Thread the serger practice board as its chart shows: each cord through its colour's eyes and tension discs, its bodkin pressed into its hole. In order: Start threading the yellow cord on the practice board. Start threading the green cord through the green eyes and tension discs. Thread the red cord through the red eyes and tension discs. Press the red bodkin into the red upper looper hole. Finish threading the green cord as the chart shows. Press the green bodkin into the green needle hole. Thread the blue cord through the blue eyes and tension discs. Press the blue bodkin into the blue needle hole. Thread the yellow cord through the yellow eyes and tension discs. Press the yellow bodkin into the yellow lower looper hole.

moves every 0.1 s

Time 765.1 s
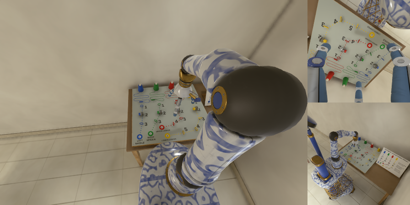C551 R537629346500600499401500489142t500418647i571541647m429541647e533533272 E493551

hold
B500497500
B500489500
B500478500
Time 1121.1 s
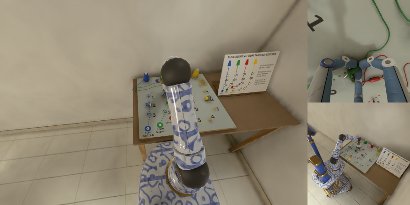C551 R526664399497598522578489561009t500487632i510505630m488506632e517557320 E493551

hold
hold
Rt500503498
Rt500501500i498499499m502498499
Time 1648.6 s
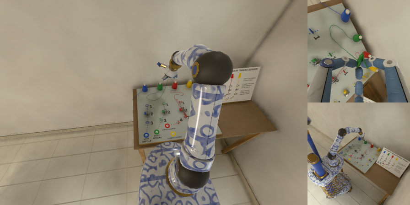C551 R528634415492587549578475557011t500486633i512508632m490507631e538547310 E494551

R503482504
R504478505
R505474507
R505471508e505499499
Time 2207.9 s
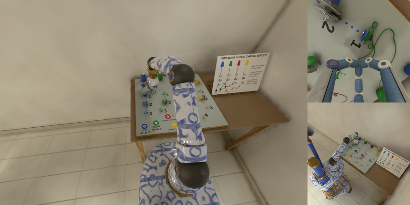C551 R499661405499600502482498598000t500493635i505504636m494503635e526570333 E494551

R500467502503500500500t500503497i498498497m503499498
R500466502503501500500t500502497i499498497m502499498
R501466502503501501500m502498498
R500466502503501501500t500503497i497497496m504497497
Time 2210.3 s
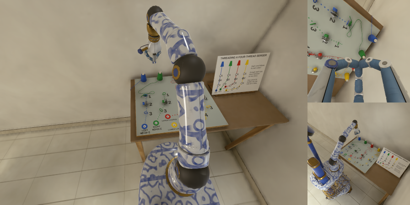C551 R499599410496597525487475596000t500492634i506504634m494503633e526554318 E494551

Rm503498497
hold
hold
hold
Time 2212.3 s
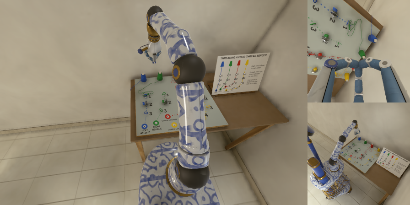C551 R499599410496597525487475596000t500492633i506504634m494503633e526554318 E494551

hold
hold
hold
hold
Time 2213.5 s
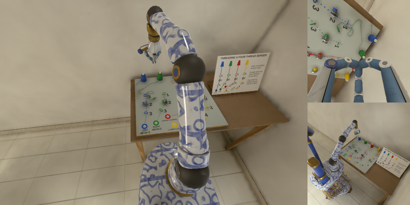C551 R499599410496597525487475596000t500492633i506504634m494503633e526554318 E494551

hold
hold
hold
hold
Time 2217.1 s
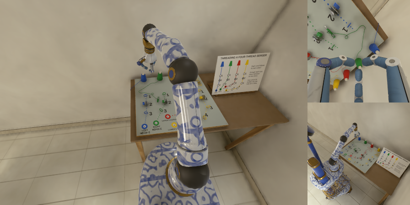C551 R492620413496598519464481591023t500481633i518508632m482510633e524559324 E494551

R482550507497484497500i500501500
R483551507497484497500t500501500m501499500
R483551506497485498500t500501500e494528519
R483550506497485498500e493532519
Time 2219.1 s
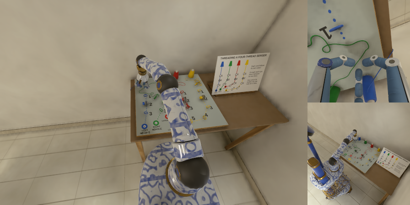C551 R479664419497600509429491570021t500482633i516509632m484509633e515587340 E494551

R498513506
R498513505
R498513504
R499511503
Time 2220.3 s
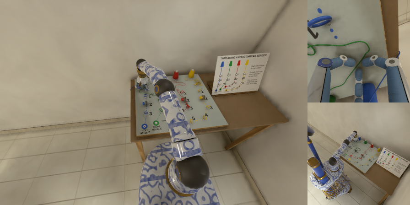C551 R478672421497600509429491570020t500482632i516509632m484509633e512596342 E494551

Rt500499501
hold
hold
hold
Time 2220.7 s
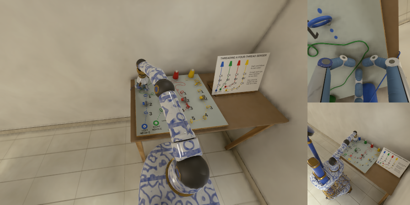C551 R478672421497600509429491570020t500483632i516509632m484509633e512596342 E494551

hold
hold
Rt500498502
hold
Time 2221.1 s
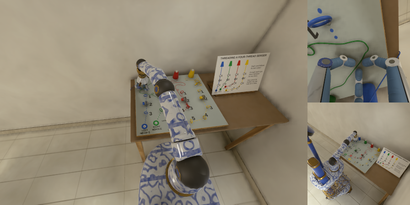C551 R478672421497600509429491570020t500483632i516509632m484509633e512596342 E494551

Rt500503501i496498500m504498500
Rt500504501m504497500
R500501500i496498500m504497500
Rt500504500i496498500m504497500
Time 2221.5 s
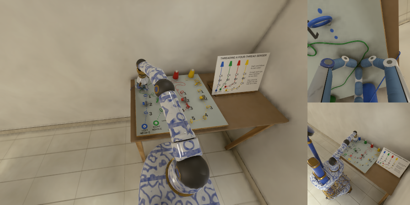C551 R478672421497600509429491570012t500487632i512507632m488507633e512596342 E494551

Rt500504500i496498500m504498500
Ri496498500m505498500
Rt500504501i496498500m505498500
Rt500504501i496498500m505497500
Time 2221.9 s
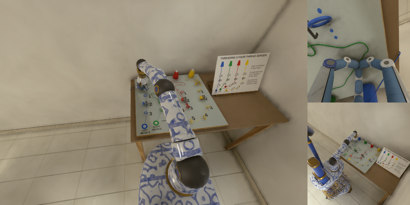C551 R478672421497600509429491570002t500492632i508504633m493505633e512596342 E494551

Rt500504501i496498500m505497500
Rt500505500i495497500m505497499
Rt500505500m506496499
Rt500506499i494497499
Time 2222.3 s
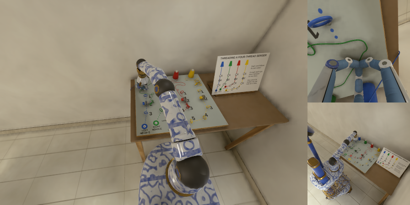C551 R478671421497599510429491570000t500494634i506504635m494504635e512596342 E494551

Rt500502498i498498498m503498497
R499502500t500505496i494496495m507496494
Rt500507495i492495493m508495493
R500501500t500507496
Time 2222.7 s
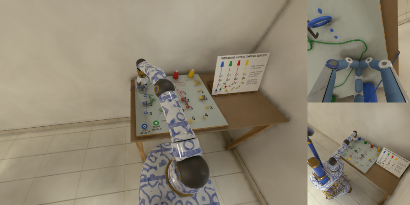C551 R478671421497600509429491570000t500494634i505504634m494504635e512596342 E494551

hold
hold
hold
hold
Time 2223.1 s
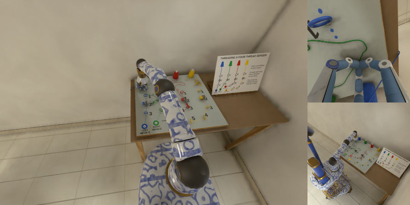C551 R478671421497600509429491570000t500494634i505505634m494504635e512596342 E494551

hold
R500495500
R500489500
R500486500
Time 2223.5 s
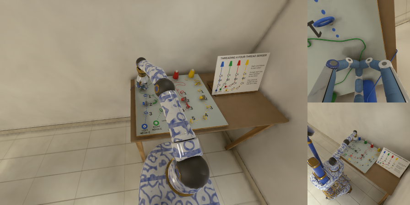C551 R478668421497600509429491570000t500494634i505505634m494504635e512595342 E494551

R500486499500500501500
R500486500
R500487500
R500493500
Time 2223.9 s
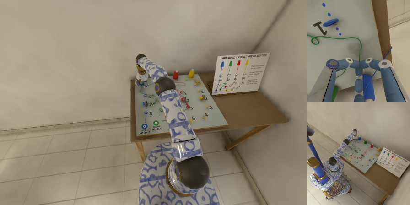C551 R478663421496599510429490570000t500494634i505505634m494504635e513592341 E494551

hold
hold
hold
hold
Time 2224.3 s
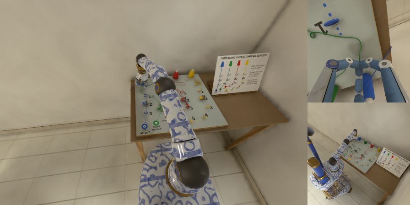C551 R478663421496599509429491570000t500494634i505505634m494504635e513592341 E494551

hold
hold
hold
hold
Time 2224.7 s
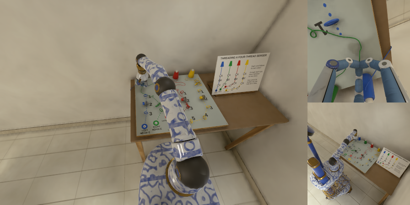C551 R478663421496599509429491570000t500494634i505505634m494504635e513592341 E494551

hold
hold
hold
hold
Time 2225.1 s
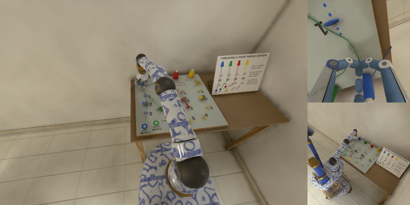C551 R478663421496599509429491570000t500494634i505505634m494504635e513592341 E494551

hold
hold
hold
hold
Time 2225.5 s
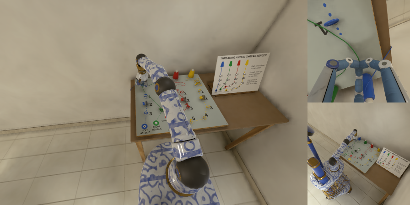C551 R478663421496599509429491570000t500494634i505505634m494504635e513592341 E494551

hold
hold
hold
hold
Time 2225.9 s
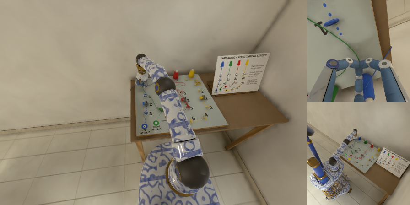C551 R478663421496599509429491570000t500494634i505505634m494504635e513592341 E494551

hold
R503492498t500506496i494495495m507495494
R506485496t500505497i495495496m507495495
R511479493m506496495
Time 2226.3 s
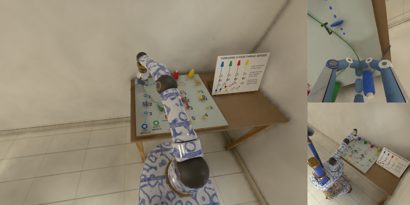C551 R480659420496599510429490570000t500494634i505505635m494504635e514589340 E494551

R514478492i495496496m506496496
R516477491t500504497
R517477490i496496496
R518477489m505496496
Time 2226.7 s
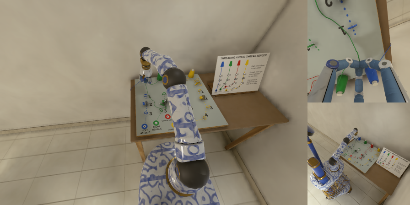C551 R487649416496599510429490570000t500494634i505505635m494504635e520577336 E494551

R518478489i496496497
R518479489
R518480490
R516482491
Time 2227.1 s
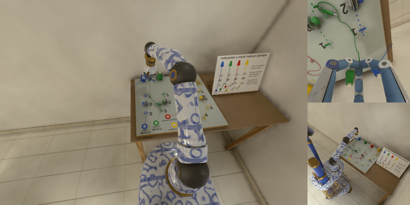C551 R495640411496599510429490570000t500494634i505505635m494504635e526567331 E494551

R512486493
R507492496
hold
hold
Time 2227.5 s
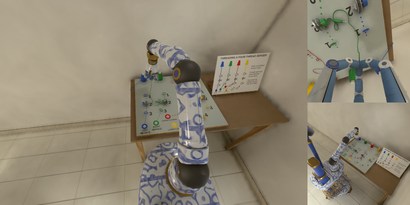C551 R497637410496599510429491570000t500494634i505505635m494504635e529564328 E494551

hold
hold
R500496498
R501491497
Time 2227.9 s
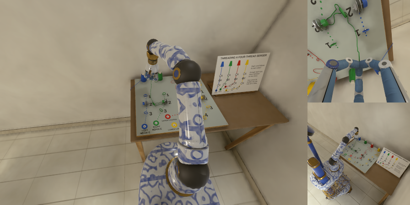C551 R497636409496599509429491570000t500494634i505505635m494504635e529563328 E494551

R501488496
R501489497
R501494498
hold
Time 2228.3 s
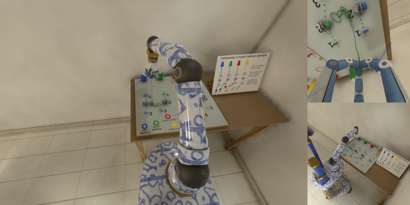C551 R498632408496599509429491570000t500494634i505505635m494504635e529562327 E494551

hold
hold
R500495498
R501491497
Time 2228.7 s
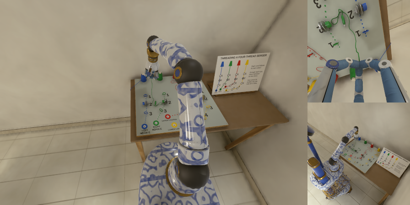C551 R498631407496599509429491570000t500494634i505505635m494504635e529561326 E494551

R501489496
R501489497
R501493498
hold
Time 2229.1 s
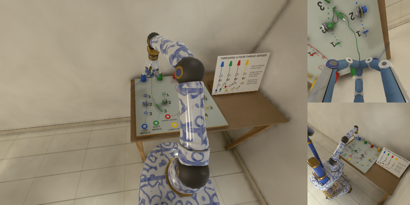C551 R498628407496599509429491570000t500494634i505505635m494504635e529560325 E494551

hold
hold
R500495498
R500490496
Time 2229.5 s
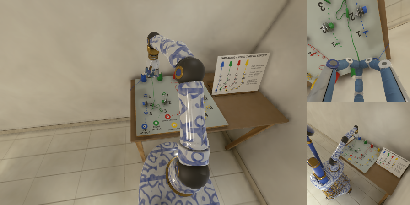C551 R498627406496599509429491570000t500494634i505504635m494504635e529559325 E494551

R501488495
R501489496
R501494498t500504498
hold
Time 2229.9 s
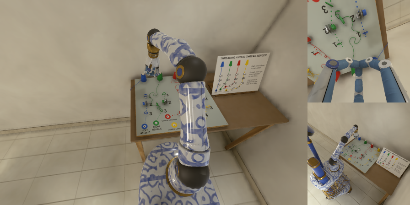C551 R498623405496599509429491570000t500494634i506504635m493504635e530557323 E494551

Rt500503498i497498497m504498497
hold
hold
Ri496497497
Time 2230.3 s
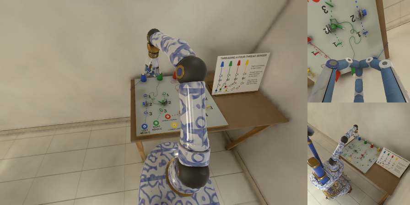C551 R498623405496599509429491570000t500494634i506505635m493504636e529558323 E494551

R500498499
R501494498
R501490497
R501489497
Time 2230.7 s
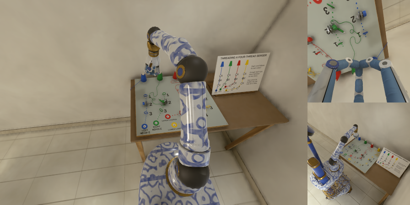C551 R499620404496599509429491570000t500494634i506505635m493504636e530557322 E494551

R501491497t500502498
R501495498
hold
Rm504498496
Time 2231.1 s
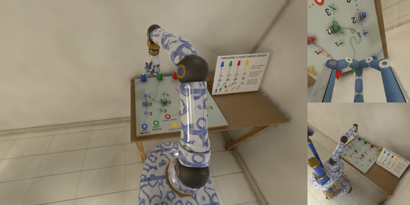C551 R499618403496599509429491570000t500493634i506504635m493504635e530556321 E494551

hold
hold
hold
hold
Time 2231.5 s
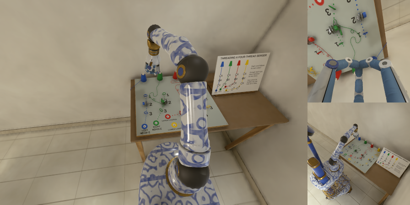C551 R499618403496599509429491570000t500493634i506504635m493504635e530556321 E494551

hold
hold
hold
Ri496498497
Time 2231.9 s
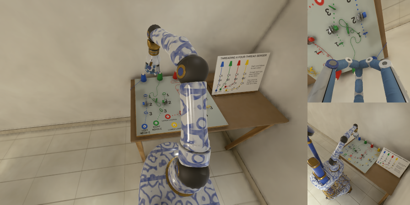C551 R499618403496599509429491570000t500493634i506504635m493504635e530556321 E494551

Rt500502498
hold
Ri497498497
hold
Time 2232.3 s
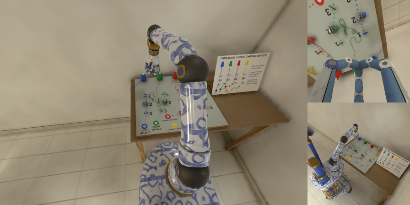C551 R499618403496599509429491570000t500493633i506505634m493504634e530556321 E494551

hold
hold
hold
hold
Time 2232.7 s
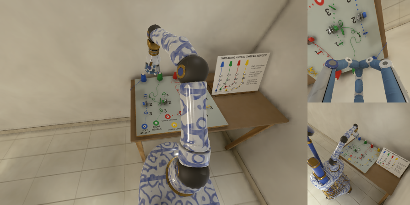C551 R499618403496599509429491570000t500493633i506505634m493504634e530556321 E494551

hold
hold
hold
hold
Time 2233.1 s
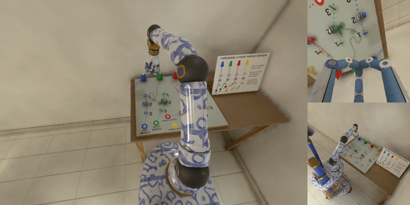C551 R499618403496599509429491570000t500493633i506505634m493504634e530556321 E494551

hold
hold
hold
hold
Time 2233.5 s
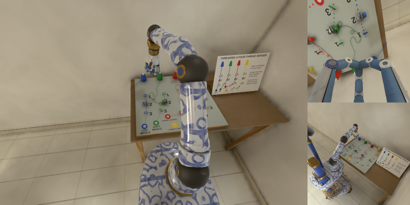C551 R499618403496599509429491570000t500493633i506505634m493504634e530556321 E494551

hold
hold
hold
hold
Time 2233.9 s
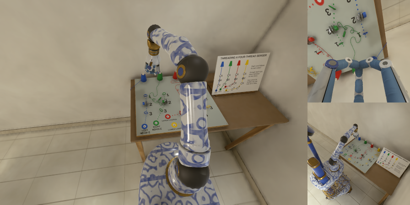C551 R499618403496599509429491570000t500493633i506505634m493504634e530556321 E494551

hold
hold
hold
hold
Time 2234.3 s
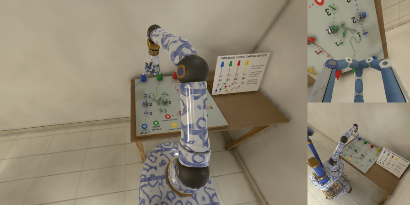C551 R499618403496599509429491570000t500493633i506505634m493504634e530556321 E494551

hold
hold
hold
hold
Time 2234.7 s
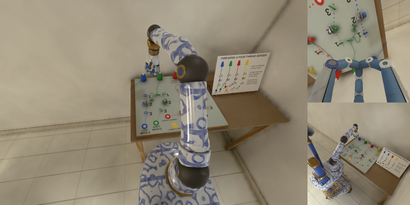C551 R499618403496599509429491570000t500493633i506505634m493504634e530556321 E494551

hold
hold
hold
Rm504499497
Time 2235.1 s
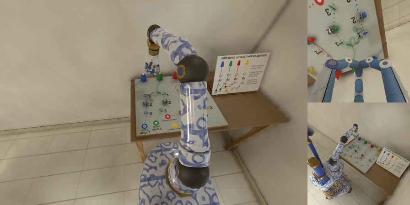C551 R499618403496599509429491570000t500493633i506505634m493504634e530556321 E494551

Rt500501498
hold
hold
Rt500502499
